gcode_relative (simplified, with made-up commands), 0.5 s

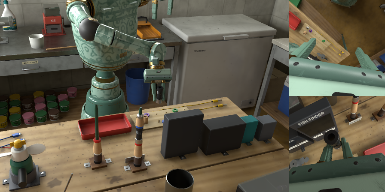R 642 -320 187, 51 -48 -71, -69 -73 0, 25. L 412 -18 431, 0 0 -100, 0 100 0, 110. Base. Camera 1258 -1224 827, -53 69 -50, 77 63 5

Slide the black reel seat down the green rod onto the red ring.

T1 G91 G1 X-17.5 Y-98.9 Z53.7 A0.1 B0.2 C-10.5 S0.0
